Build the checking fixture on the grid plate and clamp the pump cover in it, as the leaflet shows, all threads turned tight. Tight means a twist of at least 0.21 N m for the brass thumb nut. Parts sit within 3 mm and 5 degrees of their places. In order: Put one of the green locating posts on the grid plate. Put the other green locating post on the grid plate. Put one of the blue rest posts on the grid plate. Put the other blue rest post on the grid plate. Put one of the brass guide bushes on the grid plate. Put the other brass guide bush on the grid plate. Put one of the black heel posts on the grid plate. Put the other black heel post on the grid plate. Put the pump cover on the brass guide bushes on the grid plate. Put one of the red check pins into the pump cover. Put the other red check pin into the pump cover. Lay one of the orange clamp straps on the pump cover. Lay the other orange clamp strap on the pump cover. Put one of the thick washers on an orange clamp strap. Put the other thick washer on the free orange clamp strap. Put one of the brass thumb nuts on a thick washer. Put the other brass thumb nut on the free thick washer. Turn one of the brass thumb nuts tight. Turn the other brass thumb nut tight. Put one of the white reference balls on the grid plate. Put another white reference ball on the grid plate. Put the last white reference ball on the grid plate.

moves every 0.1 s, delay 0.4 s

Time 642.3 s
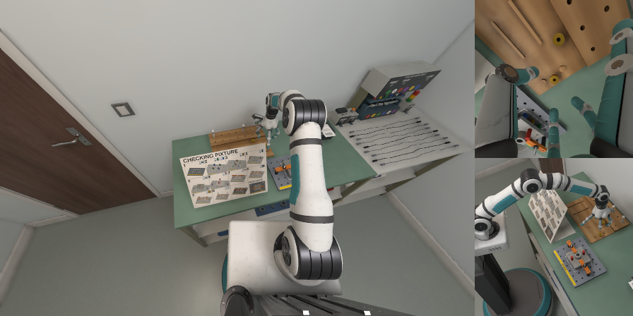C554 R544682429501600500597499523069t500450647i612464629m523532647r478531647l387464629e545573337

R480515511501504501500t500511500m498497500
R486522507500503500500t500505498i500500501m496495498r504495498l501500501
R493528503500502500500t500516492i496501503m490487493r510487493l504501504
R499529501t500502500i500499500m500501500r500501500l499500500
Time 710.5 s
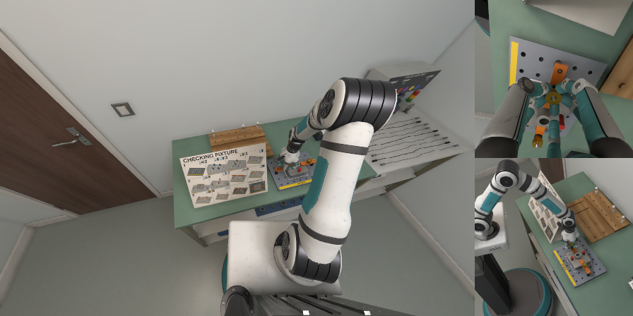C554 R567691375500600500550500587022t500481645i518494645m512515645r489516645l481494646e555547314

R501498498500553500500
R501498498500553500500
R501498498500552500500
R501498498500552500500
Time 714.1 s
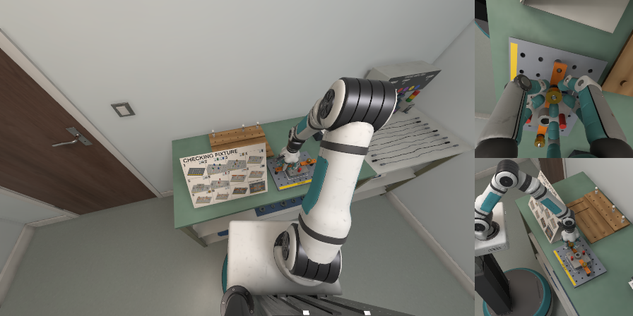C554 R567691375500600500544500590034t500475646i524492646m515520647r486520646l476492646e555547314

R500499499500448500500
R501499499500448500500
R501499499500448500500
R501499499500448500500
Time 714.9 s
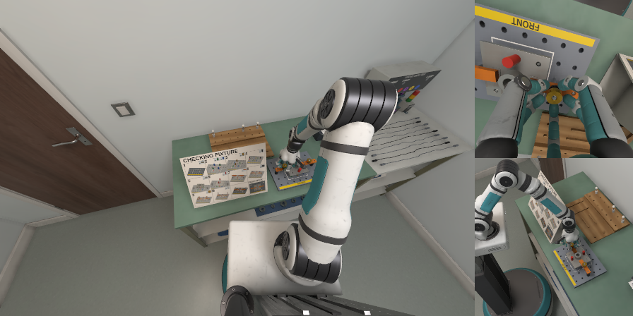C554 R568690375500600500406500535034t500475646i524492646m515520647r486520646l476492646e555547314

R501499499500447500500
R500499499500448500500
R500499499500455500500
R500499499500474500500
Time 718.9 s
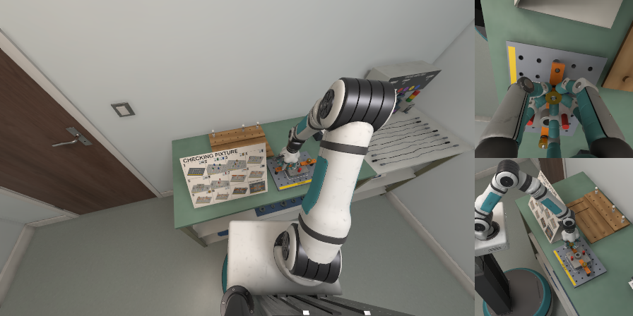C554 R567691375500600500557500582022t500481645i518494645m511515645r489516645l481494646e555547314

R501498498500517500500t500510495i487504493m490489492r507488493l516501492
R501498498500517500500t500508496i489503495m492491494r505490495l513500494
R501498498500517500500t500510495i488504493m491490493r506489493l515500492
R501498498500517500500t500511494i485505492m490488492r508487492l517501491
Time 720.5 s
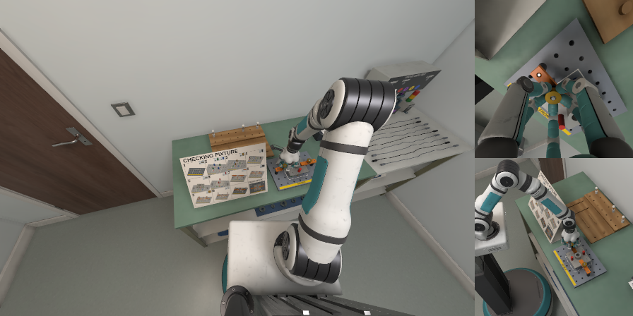C554 R568691375500600500598500520022t500480645i518495645m510515645r488514645l482492646e555547315

R500499498500505500500
R501499499500509500500
R501499499500524500500
R500499499501538500500r505492495l513501493
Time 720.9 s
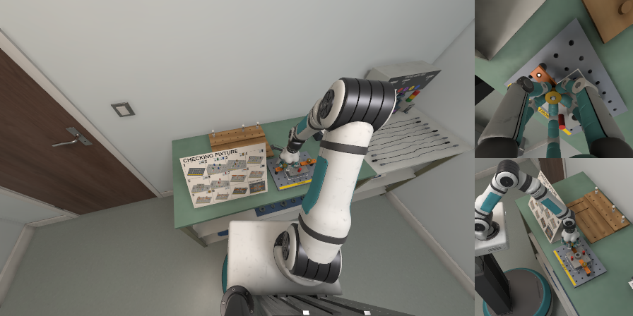C554 R567691375500600500598500519023t500480646i518494645m511515646r488515645l481493646e555547315

R500499499501544500500
R501499499500545500500t500510495i488503493m493490494r506490494l515501492
R501499499500545500500t500511494i486504492m491489492r507489493l517502491
R500499499500545500500t500513493i484504491m490487491r508487492l518502490
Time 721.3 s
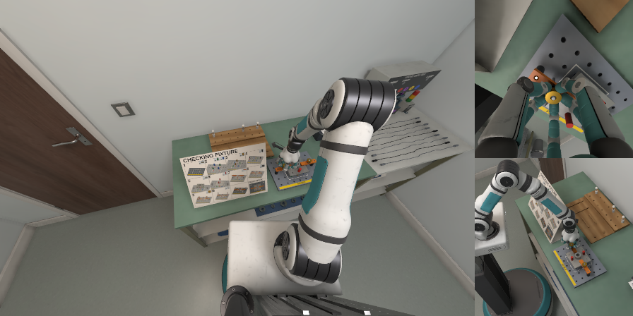C554 R568691375500600500600500492023t500480646i518493645m512515646r489516645l481493646e555547315

R500499499500545500500
R501499500500545500500
R500499500500545499500
R500499500500541499500
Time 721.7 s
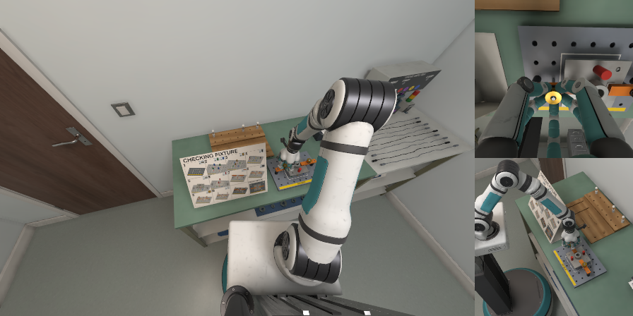C554 R568691375500600500573500431022t500480646i518493645m511514645r489515645l481493646e555547315

R501499500500525500500
hold
hold
Rt500512494i485504492m491488492r507488492
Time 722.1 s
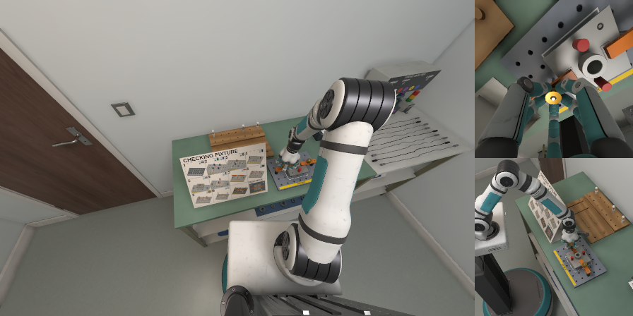C554 R567691375500600500522500402022t500480645i518493645m511514645r489515645l481493646e555547315

R501499500501498500500t500506498i493502497m496494497r504494497l509501496
R501499500501497500500t500499500i499500500m500499500r501500500l501500500
R501499500500495500500i500499500m501500500r500501500l499500500
R501499500500490500500i501499500m500500499
R500500499500474500500t500499499m501500499r500500499l500499499
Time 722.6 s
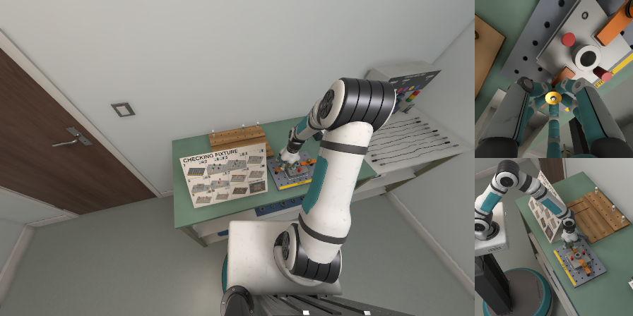C554 R568691375500600499499499400022t500480645i518493645m511514645r489515645l481493646e555547315

R500499499500457500500i501499499m501501499r500501499l499499499
R501499499500449500500t500498500i501499500
R501499499500448500500t500499500i501500499l499500500
R501499499500448500500i501500500
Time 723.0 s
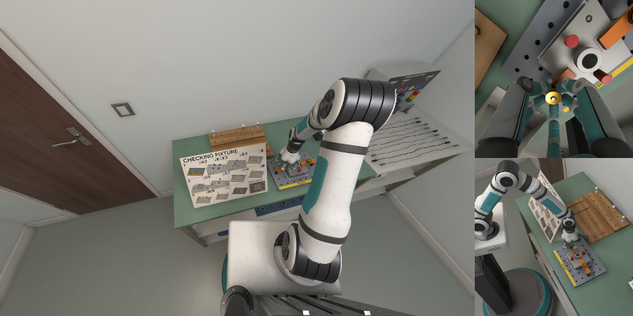C554 R568691375500600500508500400026t500479646i519493646m512516646r488517646l479493646e555547315

R500499499500447500500
R500499499500447500500i501500501m501502501r499501501l499500501
R500500499500448500500t500499501
R501500499500448501500t500498501i502500501m501502501r498501501
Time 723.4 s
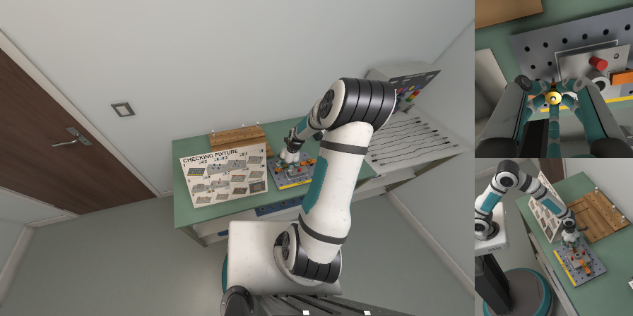C554 R568691375500600500570500429028t500477645i520492645m513517645r488518645l478492645e555547315

R501499499500448501500i502500501r498501501l499500500
R501499499500448500500m501501501
R500499499500447500500m501501500l499500500
R500499499500447500500i501500500
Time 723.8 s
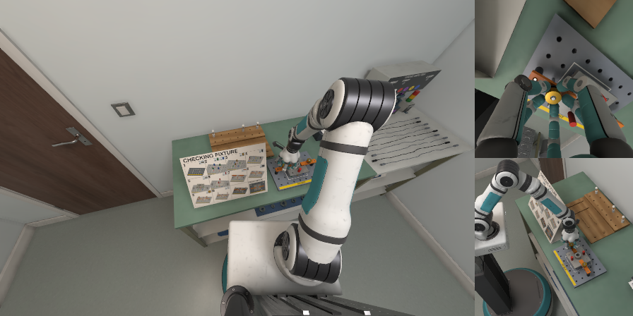C554 R567691375501600500600499491029t500477645i521492645m513518646r487519645l478492646e555547315

R500499499500448500500r500501500
R500499499500448500500
R501499499500448500500
R501499499500448500500
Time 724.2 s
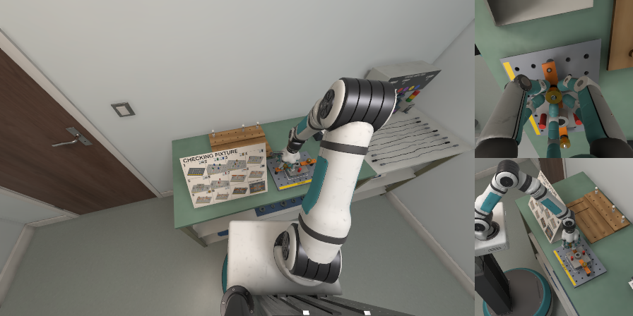C554 R568691375500600500570500572033t500475646i523492646m515519647r486519646l477492646e555547315

R501500499500448500500
R500500499500447500500
R500499499500447500500
R500499499500448500500
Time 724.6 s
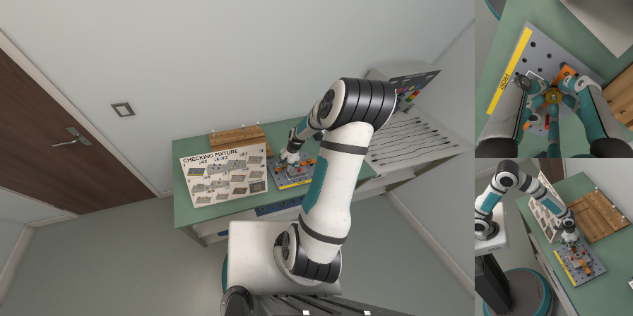C554 R568691375500600500498500600034t500475646i523492646m515520646r486520647l476492646e555547315

R501499499500448500500
R501499499500448500500
R500499499500448500500
R500499499500448500500
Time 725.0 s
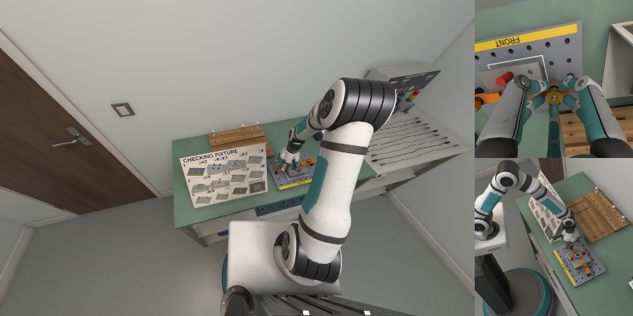C554 R567691375500600500428500569034t500475646i524492646m515520646r486520647l476492646e555547315

R500499499500447500500
R501499499500447500500
R501500499500448500500
R501500499500448500500
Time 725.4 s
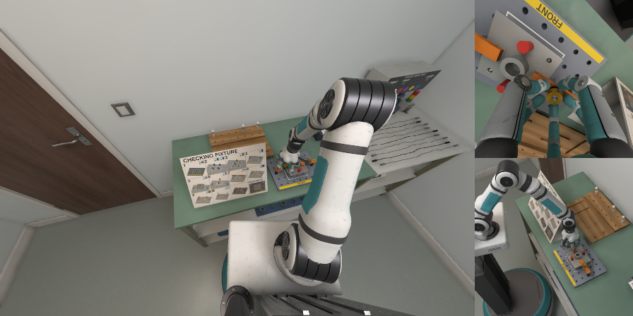C554 R568691375500600500400500507034t500475646i524492646m515520646r486520647l476492646e555547315

R500499499500461500500
R500499499500483500500
hold
hold
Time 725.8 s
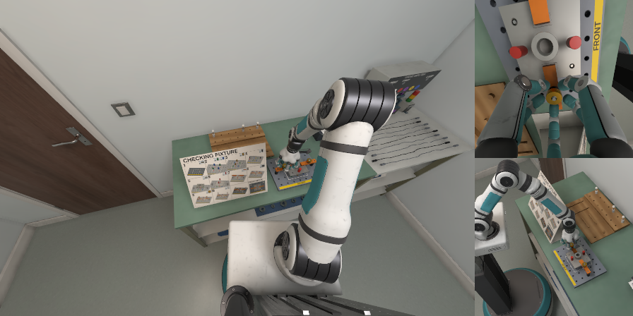C554 R568691375500600500432500427034t500475646i524492646m515520646r486520647l476492646e555547315

Rm500501500
Rt500503500i497501500m498498500r502497500l503501500
R500499499500502500500t500504500i496501500m497497500r503496500l504502500
R500499499500505500500i496501500l504502500
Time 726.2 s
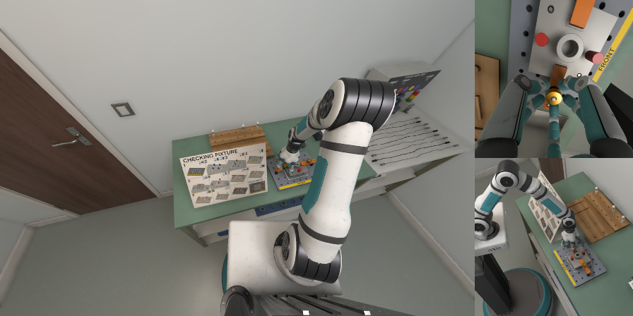C554 R568691375500600500461500408034t500475646i524492646m515520646r486520647l476492646e555547315

R501499499501509500500t500499500i499500500m500499500r500499500l501500500
R501499499501526500500t500503498i495502497m497496497r503495497l506502497
R501499499500543500500t500505497i492503496m495493496r505492495l509502495
R501499499500550500500t500507497i491503495m494492495r506491494l510503494
R501499499500552500500t500507497i489504494m493491495r507489494l512503494
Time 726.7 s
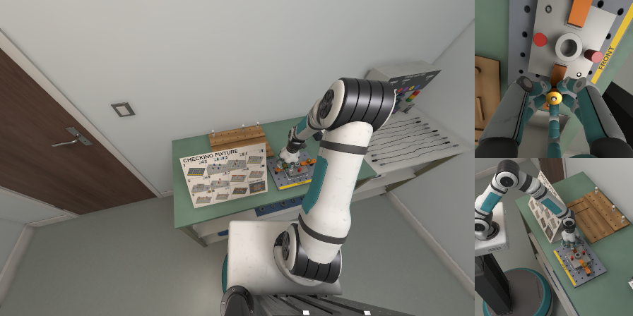C554 R567691375501600500458500409027t500479646i520493646m513518646r488518647l479494647e555547315

R501499500500553500500t500508497i487504493m492489494r508488493l514504493
R501499500501553500500t500510495i485505492m491488492r509486491l516504491
R501499499501552500500t500511495i484506491m490487491r510484490l517504491
R501499499500552500500
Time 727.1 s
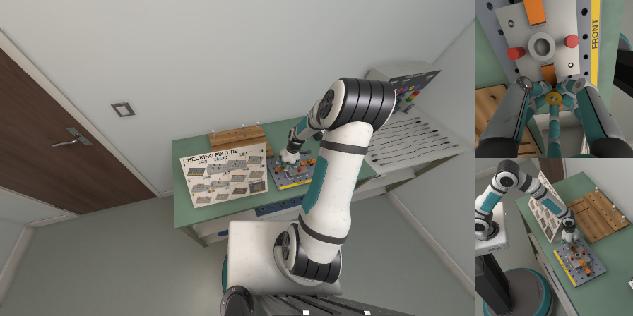C554 R568691375500600500417500445024t500480645i518494645m512516645r489517646l481494646e555547315

R501499500500552500500
R501499500500552500500t500510494
R501499499500553500500
R501499499501553500500
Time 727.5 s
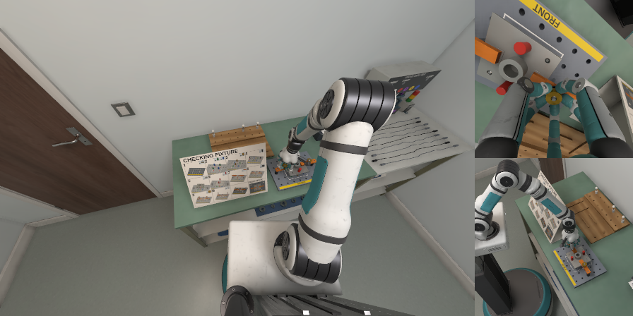C554 R568691375500600500401500511023t500481645i518494645m512515645r489517646l481495645e555547315

R501499499501552500500
R501498499500552500500
R501498499500552500500
R501499499500552500500
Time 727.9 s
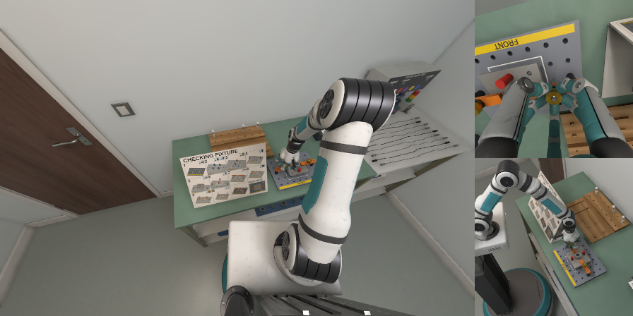C554 R567691375500600500438500578023t500481645i518494645m512515645r490516645l482495645e555547315

R501499499500553500500m489488491r508485491l516503491
R501498499500553500500
R501499499501552500500
R501499499501552500500
